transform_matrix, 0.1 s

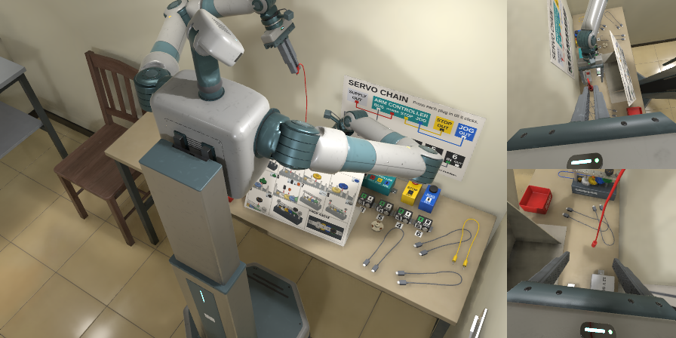R 520 -80 141, 0 58 -82, 100 -1 0, 106. L 518 13 496, 1 -44 -90, -100 0 0, 11. Base. Camera -663 -660 1528, 52 40 -75, 53 -84 -8
right matrix: 0.005 1.000 0.004 0.520 0.818 -0.007 0.575 -0.080 0.575 0.001 -0.818 0.141; gripper: 0.106
left matrix: 0.001 -1.000 0.006 0.518 -0.897 -0.003 -0.443 0.013 0.443 -0.005 -0.897 0.496; gripper: 0.011
base: 0.000 0.000 0.000

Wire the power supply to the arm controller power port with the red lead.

right matrix: 0.005 1.000 0.004 0.520 0.818 -0.007 0.575 -0.072 0.575 0.001 -0.818 0.141; gripper: 0.087
left matrix: 0.000 -1.000 0.006 0.518 -0.897 -0.003 -0.443 0.013 0.443 -0.005 -0.897 0.496; gripper: 0.000
